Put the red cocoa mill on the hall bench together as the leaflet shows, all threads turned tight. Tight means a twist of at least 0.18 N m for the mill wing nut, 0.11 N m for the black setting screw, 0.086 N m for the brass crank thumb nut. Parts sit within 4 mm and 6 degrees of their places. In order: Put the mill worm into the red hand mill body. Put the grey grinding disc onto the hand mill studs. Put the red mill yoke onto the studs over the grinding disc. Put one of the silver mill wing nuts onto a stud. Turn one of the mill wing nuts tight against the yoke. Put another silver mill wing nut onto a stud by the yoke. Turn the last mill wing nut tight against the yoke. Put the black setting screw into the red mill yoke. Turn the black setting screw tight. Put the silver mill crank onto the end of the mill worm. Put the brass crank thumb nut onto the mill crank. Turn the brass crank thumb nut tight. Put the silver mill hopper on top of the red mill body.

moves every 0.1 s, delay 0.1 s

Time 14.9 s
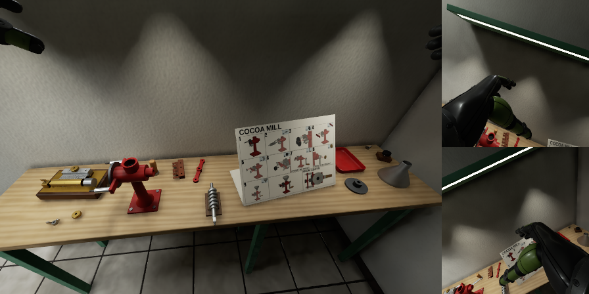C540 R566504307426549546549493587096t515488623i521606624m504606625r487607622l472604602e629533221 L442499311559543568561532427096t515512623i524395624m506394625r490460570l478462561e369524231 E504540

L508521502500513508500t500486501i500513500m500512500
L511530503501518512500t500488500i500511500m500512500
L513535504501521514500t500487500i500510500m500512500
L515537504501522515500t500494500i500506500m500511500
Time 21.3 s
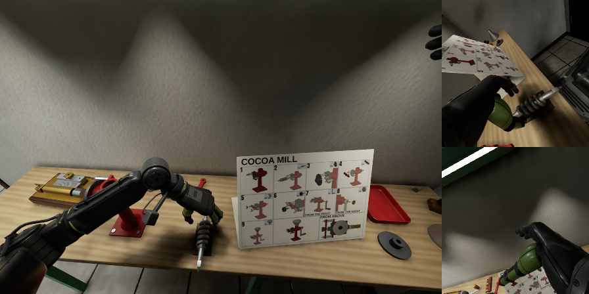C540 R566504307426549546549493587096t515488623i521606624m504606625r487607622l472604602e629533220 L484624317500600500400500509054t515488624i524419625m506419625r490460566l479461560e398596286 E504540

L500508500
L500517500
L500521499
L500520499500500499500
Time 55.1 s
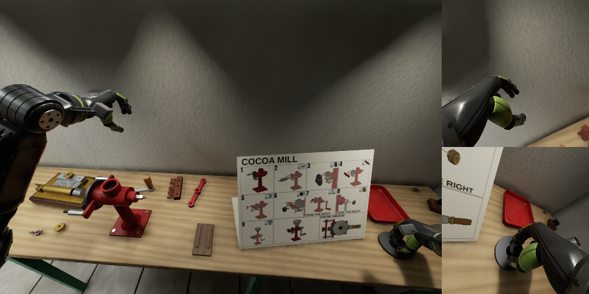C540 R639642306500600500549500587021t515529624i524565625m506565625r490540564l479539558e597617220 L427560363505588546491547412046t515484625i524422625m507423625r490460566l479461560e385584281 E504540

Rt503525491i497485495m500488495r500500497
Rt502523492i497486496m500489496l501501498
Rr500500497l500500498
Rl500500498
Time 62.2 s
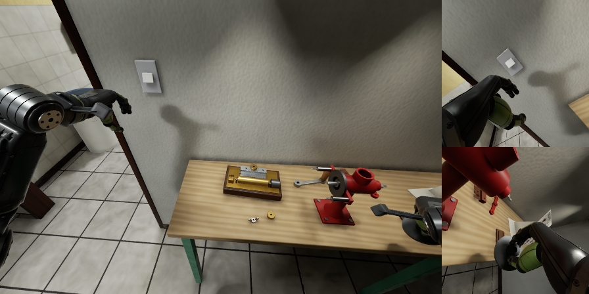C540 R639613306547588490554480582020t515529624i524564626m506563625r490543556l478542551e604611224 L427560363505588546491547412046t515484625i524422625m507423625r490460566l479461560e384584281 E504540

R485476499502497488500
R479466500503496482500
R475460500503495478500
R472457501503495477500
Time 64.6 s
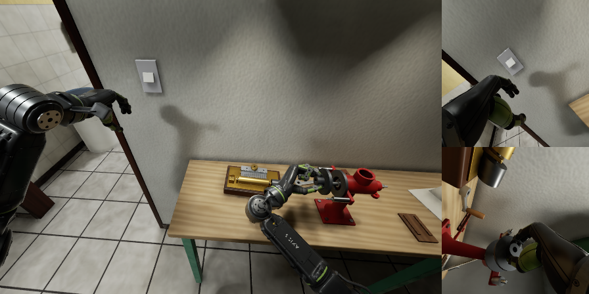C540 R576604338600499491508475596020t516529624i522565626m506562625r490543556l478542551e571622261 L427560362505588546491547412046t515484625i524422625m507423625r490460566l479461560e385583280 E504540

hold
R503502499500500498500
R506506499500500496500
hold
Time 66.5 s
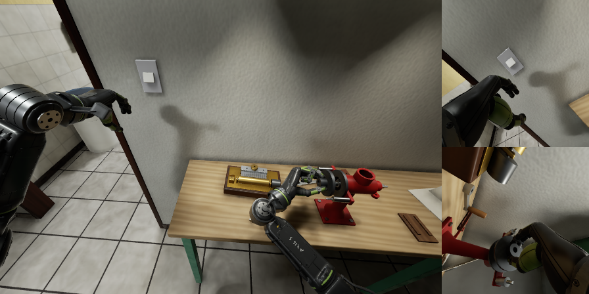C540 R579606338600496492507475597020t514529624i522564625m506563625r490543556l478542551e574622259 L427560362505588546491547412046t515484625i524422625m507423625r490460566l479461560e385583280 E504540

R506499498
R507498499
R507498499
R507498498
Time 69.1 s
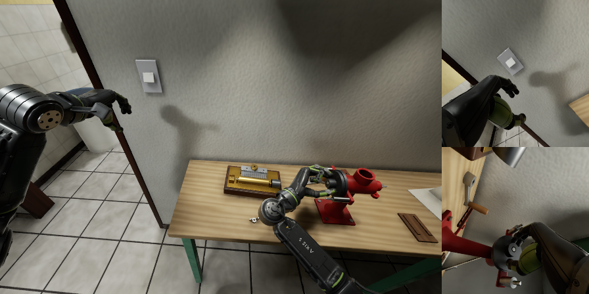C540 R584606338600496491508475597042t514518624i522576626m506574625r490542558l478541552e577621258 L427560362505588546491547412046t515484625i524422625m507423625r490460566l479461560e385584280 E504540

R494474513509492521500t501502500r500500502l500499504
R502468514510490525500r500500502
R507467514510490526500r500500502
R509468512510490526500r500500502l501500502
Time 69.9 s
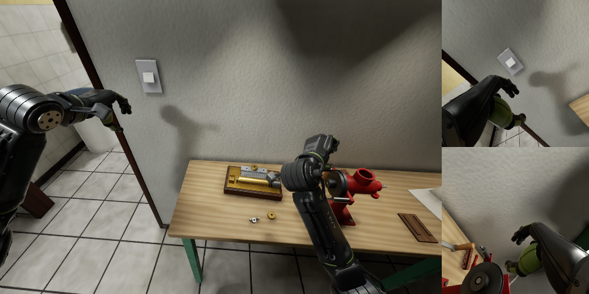C540 R583586349579556522507455589046t515516624i524577626m506577625r490541565l479539560e573617268 L427561362505588546491547412046t515484625i524422625m507423625r490460566l479461560e385584280 E504540

R511472503507487525500
R511472502507487525500
R511473502506486525500
R513472499504486525500
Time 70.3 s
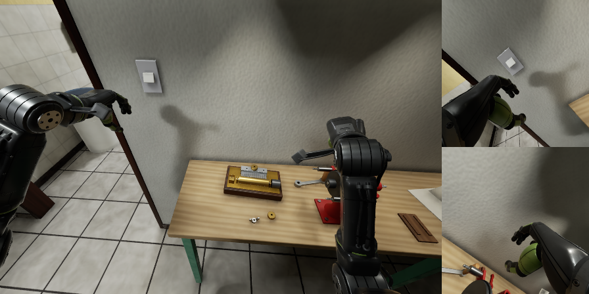C540 R587573352542579544509448585046t515516624i524577626m506577625r490540566l479539560e574611276 L427561362505588546491547412046t515484625i524422625m507423625r490460566l479461560e385584280 E504540

R514471495501486524500
R512474491497488518500
R509480489494492510500
R505489491496496504500
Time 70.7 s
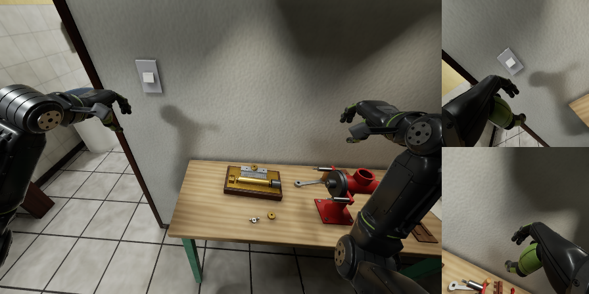C540 R590563351509586550509450586046t515516624i524577626m506577625r490540566l479539560e577604283 L427561362505588546491547412046t515484625i524422625m507423625r490460566l479461560e385584280 E504540

R502496496
hold
R500499499500500500500
hold
B500497500
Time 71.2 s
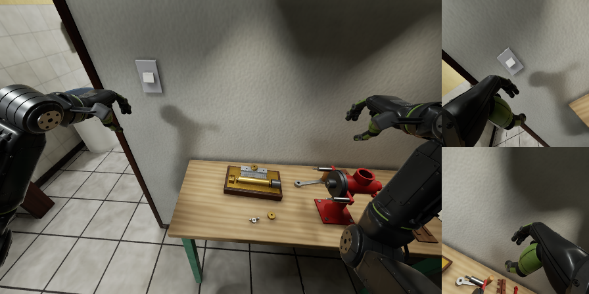C540 R591560349504588547508453588046t515516624i524577626m506577625r490540566l479539560e579600286 L427561362505588546491547412046t515484625i524422625m507423625r490460566l479461560e385584280 E504540

B500491500
B500484500
B500477500
B500471500
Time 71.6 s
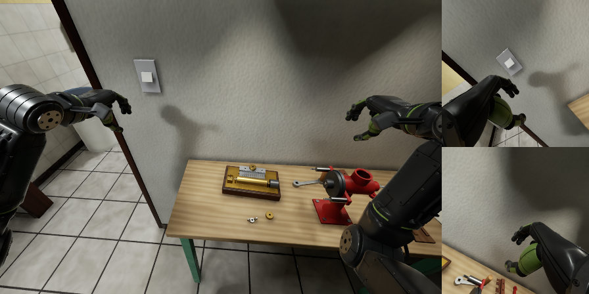C540 R591560349505588547507453588046t515516624i524577626m506577625r490540566l479539560e581600286 L427561362505588546492547412046t515484625i524422625m507423625r490460566l479461560e386583280 E504540

B500466500
B500461500
B500456500
B500451500
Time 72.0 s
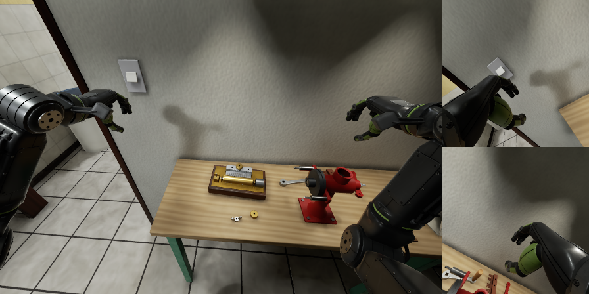C540 R591561349504588547508453588046t515516624i524577626m506577625r490540566l479539560e580600286 L427560362505588546491547412046t515484625i524422625m507423625r490460566l479461560e385583280 E504540

B500447499
B500442499
B500439500
B501436500
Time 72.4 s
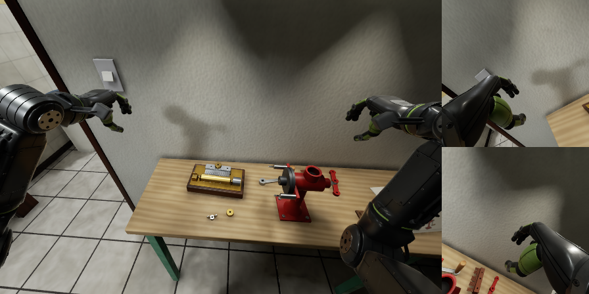C540 R591560349504588547508453588046t515516624i524577626m506577625r490540566l479539560e580600286 L427561362505588546491547412046t515484625i524422625m507423625r490460566l479461560e385583280 E504540

B501435500
B500433500
B500433500
B500432499
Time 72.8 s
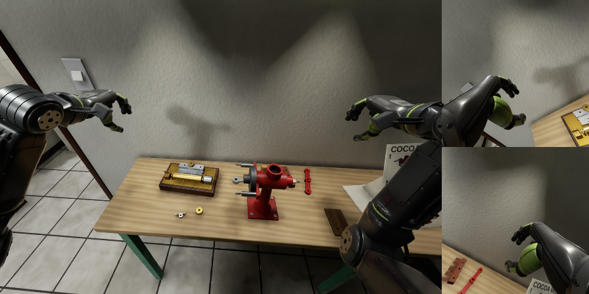C540 R591561349504588546508453588046t515516624i524577626m506577625r490540566l479539560e579600286 L427561362505588546491547412046t515484625i524422625m507423625r490460566l479461560e385583280 E504540

B500432499
B500433500
B500435500
B500436500
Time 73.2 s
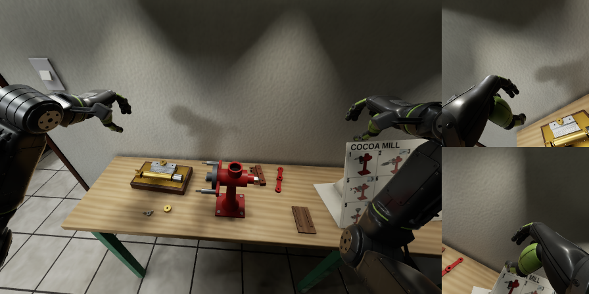C540 R591561349504588547508453588046t515516624i524577626m506577625r490540566l479539560e579600286 L427560362505588546491547412046t515484625i524422625m507423625r490460566l479461560e384584280 E504540

B500439500
B500443500
B500446500
B500451500
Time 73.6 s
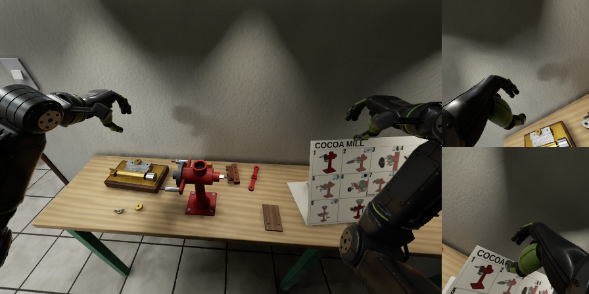C540 R591561349504588547508453588046t515516624i524577626m506577625r490540566l479539560e581600286 L427560362504588546491547412046t515484625i524422625m507423625r490460566l479461560e387584280 E504540

B500455500
B500460499
B500466499
B500472500
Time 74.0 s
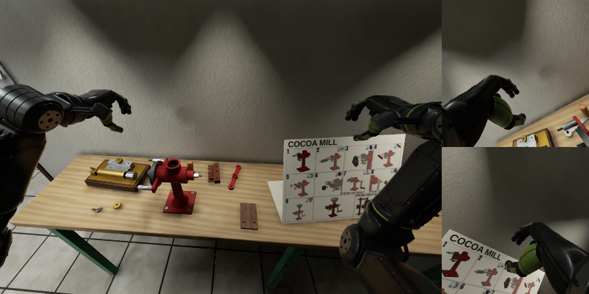C540 R591561349504588547508453588046t515516624i524577626m506577625r490540566l479539560e578600286 L427560362504588546491547412046t515484625i524422625m507423625r490460566l479461560e384584280 E504540

B500478500
B500484500
B500491500
hold
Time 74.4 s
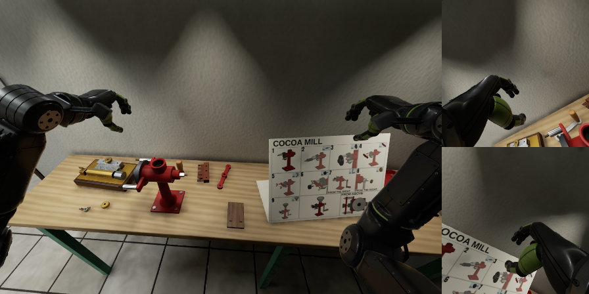C540 R591561349504588547508453588046t515516624i524577626m506577625r490540566l479539560e578600286 L427560362504588546491547412046t515484625i524422625m507423625r490460566l479461560e384584280 E504540

hold
hold
R500499499
hold
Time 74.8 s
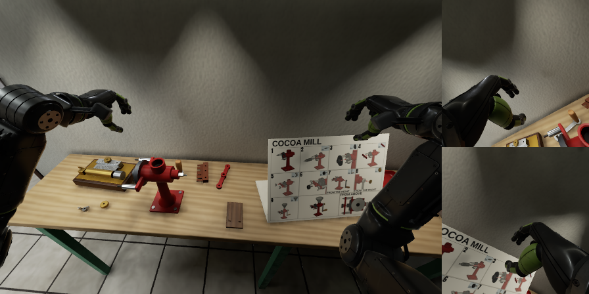C540 R591560349504588547508453588046t515516624i524577626m506577625r490540566l479539560e579600286 L427561362505588546492547412046t515484625i524422625m507423625r490460566l479461560e385583280 E504540

hold
hold
hold
L502500499500499500500t500499500i500501500m500501500
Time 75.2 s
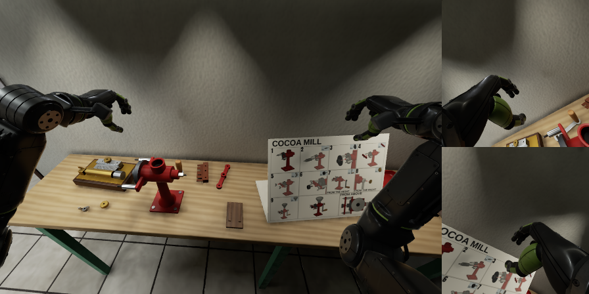C540 R591561349504588547508453588046t515516624i524577626m506577625r490540566l479539560e579600286 L427560362505588546491547412046t515484625i524422625m507423625r490460566l479461560e384584280 E504540

L511508500499495498500t500496500i500502500m500502500
L522517502498491495500t501486497i500507499m499507498r500500498l500499498
L532526505497486493500t500494499i500503500m500503499r500500499l501500500
L539531506497483492500t501486497i499507499m500508498r500499498l501500498
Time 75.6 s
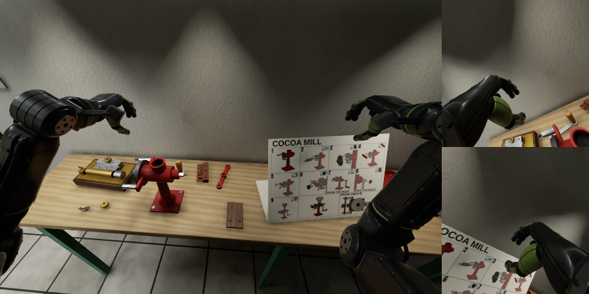C540 R591560349504588547508453588046t515516624i524577626m506577625r490540566l479539560e579600286 L433566363505589545503545411034t515476623i524427625m506427624r490460565l478461559e391588285 E504540

L543533505497482491500t499506501i500498500m500498501r500500501l500500501
L543533504497482491500i500498500l500500501
L541533505497482492500
L541533505497482492500
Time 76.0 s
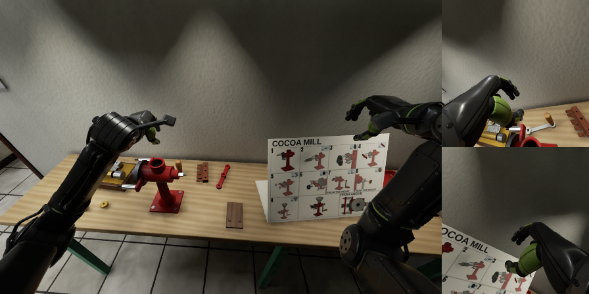C540 R591561349504588547508453588046t515516624i524577626m506577625r490540566l479539560e579600286 L449579366506591542529539412034t515476624i523427625m506427625r490460566l479461559e405596291 E504540

L541534505497482491500
L541534505497482491500
L541534505497482491500
L541534505496482491500e549507503
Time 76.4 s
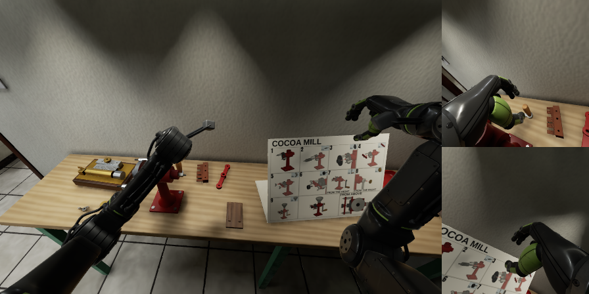C540 R591561349504588547508453588046t515516624i524577626m506577625r490540566l479539560e579600286 L467594368507592539556529423039t514480624i523426625m506426625r490460566l479461560e426604295 E504540

L541534505496482491500e548503502
L540533505497482491500
L540534504497482491500e545496501
L540534505497482491500e537487507
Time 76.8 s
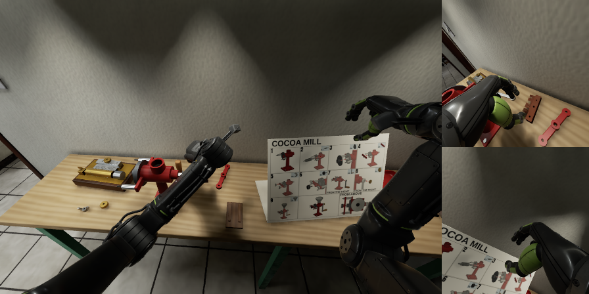C540 R591561349504588547508453588046t515516624i524577626m506577625r490540566l479539560e578600286 L488612371510593536581513443039t514480624i523426625m506426625r490460566l479461560e452605295 E504540

L538535507498483492500e532480511
L533535508498486493500e529478510
L520530507498491495500e519482507
L507523506e508489505
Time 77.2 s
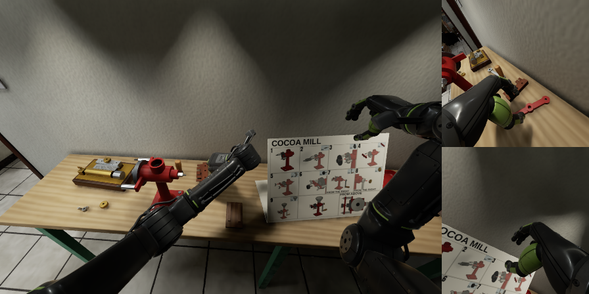C540 R591560349504588547508453588046t515516624i524577626m506577625r490540566l479539560e578600286 L502626375512593535592503461039t514480624i523426625m506426625r490460566l479461560e463598299 E504540

L500512503e501495503
hold
hold
hold
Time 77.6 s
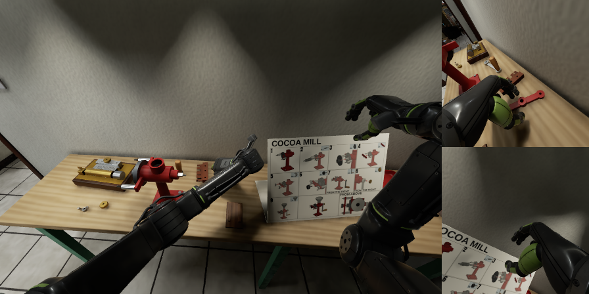C540 R591561349504588547508453588046t515516624i524577626m506577625r490540566l479539560e578600286 L504632376513593535593501464039t514480624i523426625m506426625r490460566l479461560e465596300 E504540

hold
hold
L498499499
hold
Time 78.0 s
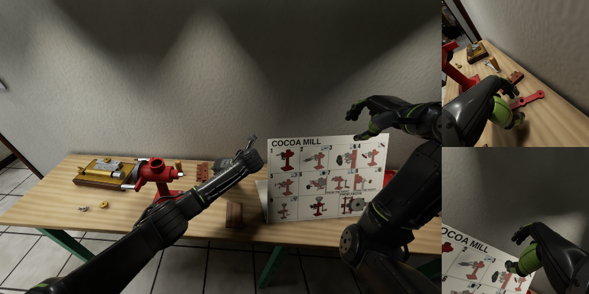C540 R591561349504588547508453588046t515516624i524577626m506577625r490540566l479539560e578600286 L504632376513593535593501464039t514480624i523426625m506426625r490460566l479461560e464596300 E504540

L498499499
hold
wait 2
L493506504501499499500
L489514508501498499500e494496504
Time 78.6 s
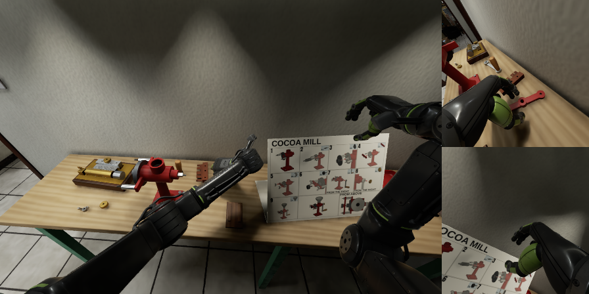C540 R591561349504588547508453588046t515516624i524577626m506577625r490540566l479539560e578600286 L504633377513593535593500464039t514480624i523426625m506426625r490460566l479461560e464596300 E504540

L492519508e497492506
L497518508e504492504
L500511504e505494502
hold
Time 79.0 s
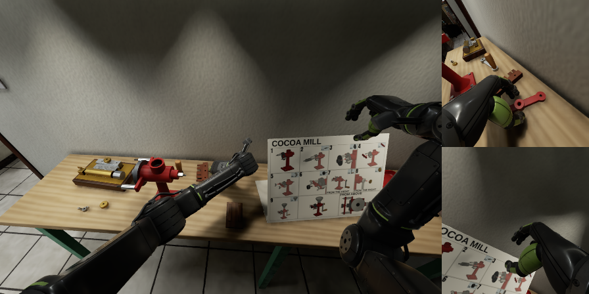C540 R591561349504588547508453588046t515516624i524577626m506577625r490540566l479539560e578600286 L502640380513593536594500466039t514480624i523426625m506426625r490460566l479461560e464594302 E504540

L499498499
hold
hold
L499500499
L499501499
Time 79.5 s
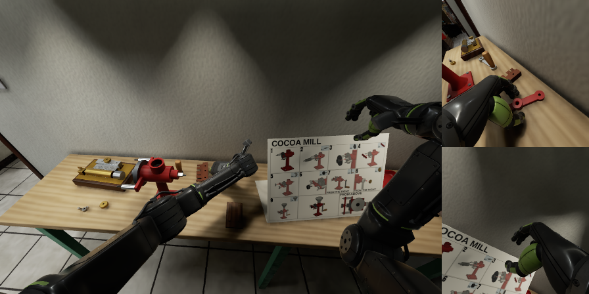C540 R591561349504588547508453588046t515516624i524577626m506577625r490540566l479539560e578600286 L502641381513593535594500466039t514480624i523426625m506426625r490460566l479461560e464593302 E504540

L499501499e500496502
L499499499e502499500
hold
hold
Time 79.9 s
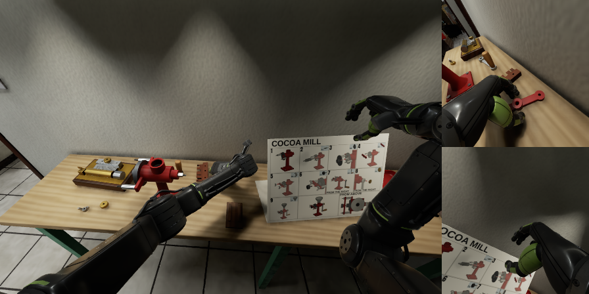C540 R591561349504588547508453588046t515516624i524577626m506577625r490540566l479539560e578600286 L502642381513593536594500466039t514480624i523426625m506426625r490460566l479461560e464593302 E504540

hold
Lm500500501
hold
Lt501499500
L499499499t501496500i500504500m500505500
L499498499500499499500
L499497499t500496500m500506499
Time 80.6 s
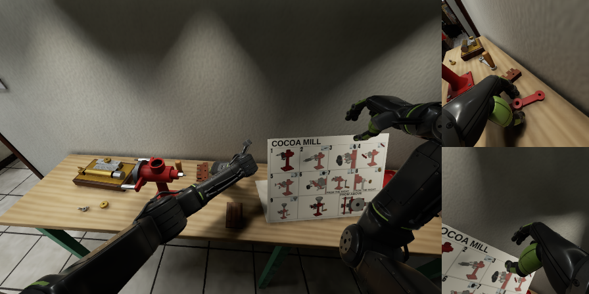C540 R591561349504588547508453588046t515516624i524577626m506577625r490540566l479539560e578600286 L502641381513593535594500466036t515478624i523428625m506428626r490460566l479461560e464593302 E504540

Lt500497501i500504501m500505500
Lt500497500m500505500
Lt500497500i500504500m500505500
Lt500495500i500507500m500505500
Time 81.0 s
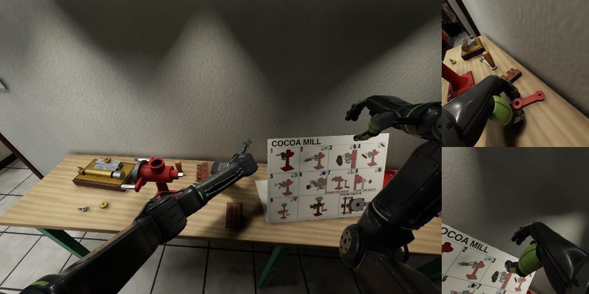C540 R591561349504588547508453588046t515516624i524577626m506577625r490540566l479539560e578600286 L502641381513593535594499467026t515474624i523432626m506434625r490460566l479461560e464593302 E504540

Lm500502500
Lt500496500i500506500m500499500
Lt499500500i500502500m500501500
Lt500490497i499506498m500507498r500500499l500500499
Lt501482494i499509496m500510496r500500497l500500497
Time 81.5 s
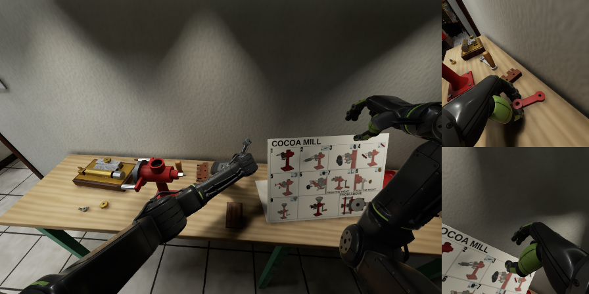C540 R591561349504588547508453588046t515516624i524577626m506577625r490540566l479539560e578600286 L502641381513593536594499467020t515472625i524437626m506435626r490460566l479461560e464593302 E504540

Lt502483495i499509497m500508497l501500497
Lt502482494m499508496r500500497
Li498508497r500500497l501499497
Lt502482494i498509497m499509496
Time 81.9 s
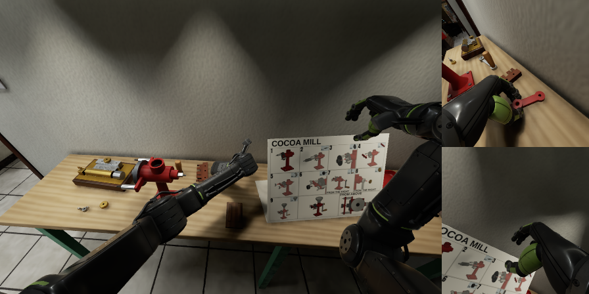C540 R591561349504588547508453588046t515516624i524577626m506577625r490540566l479539560e578600286 L502641381513593535594499467017t515470624i524439625m506438625r490460563l479461557e464593302 E504540

Lt502482494r500500497
Lr500500497l500500498
Lt502481494i498510497l500500498
Lt502480493m500510496r500499497l500500498e498497502
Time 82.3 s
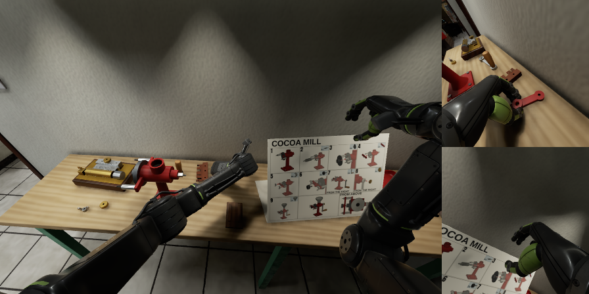C540 R591561349504588547508453588046t515516624i524577626m506577625r490540566l479539560e578600286 L502641381513593535594499467016t515469624i524439625m506438625r490460560l479460554e464593302 E504540

L498490499501501499500l500499498
L498477499501501498500t502479493i498511496e487489510
L496464499502503493500r499499499e471485515
L491453498503506485500t502478492i498512496m500511496l500499499e455493512
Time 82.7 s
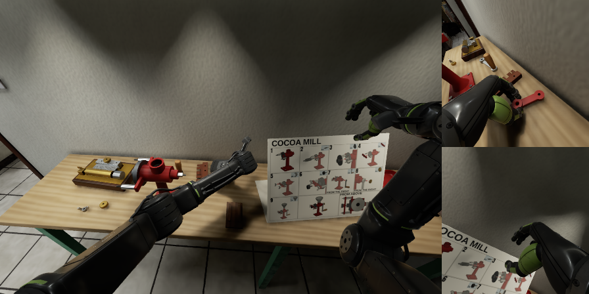C540 R591561349504588547508453588046t515516624i524577626m506577625r490540566l479539560e578600286 L502637381515592536594498466016t515469624i523439625m506437625r491459557l479459551e460591304 E504540

L488450496504508479500t503476491m500512495r499498499e449500505
L487448497505509477500e451502500
L487448497505510476500i498512495e456502496
L487449497505509476500e461502494
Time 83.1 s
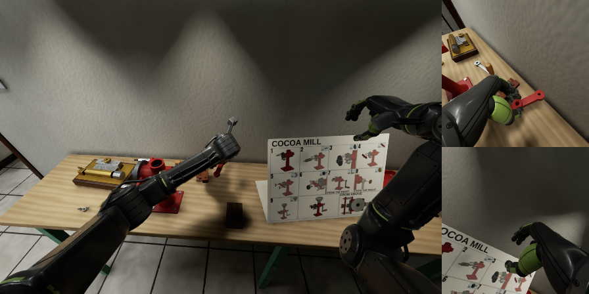C540 R591560349504588547508453588046t515516624i524577626m506577625r490540566l479539560e579600286 L499616379543582538586476455016t515469624i523439626m506437625r490458556l478458551e440590307 E504540

L487449496505507476500e467501493
L487451495503504477500e475500494
L487451493500498479500e485497497
L488452491497492481500e494495501
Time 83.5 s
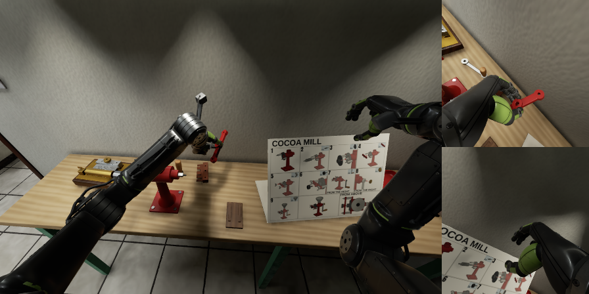C540 R591561349504588547508453588046t515516624i524577626m506577625r490540566l479539560e579600286 L495594378572559536567451444016t515469624i523439625m506437625r490457556l478458551e425591304 E504540

L490458491496490484500e499495503
L492470492497492489500e501495504
L496482495498495493500
L498492498
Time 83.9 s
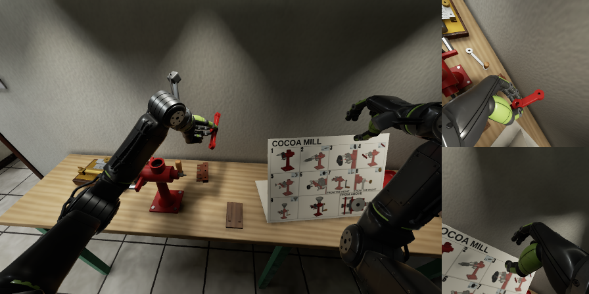C540 R591560349504588547508453588046t515516624i524577626m506577625r490540566l479539560e579600286 L491576374580543542560434455016t515469624i523439625m506437625r490457556l478458551e424588305 E504540

L499497499
hold
hold
B500503500
